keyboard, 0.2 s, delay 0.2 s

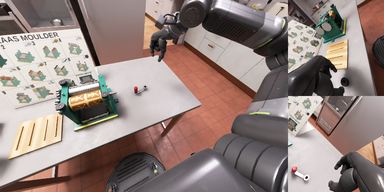R 75 253 430, 0 100 -1, -55 1 84, 21, tips 15 22 124, 15 72 125, 6 44 74, -10 40 66, -21 39 59. L -522 407 14, 1 100 1, -59 1 -80, 28, tips 15 -17 124, 15 -76 125, 6 -44 74, -10 -40 66, -21 -39 59. Base. Camera 1265, 5 80 60, 100 -6 0

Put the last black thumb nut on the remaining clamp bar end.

R> x1 L> x1
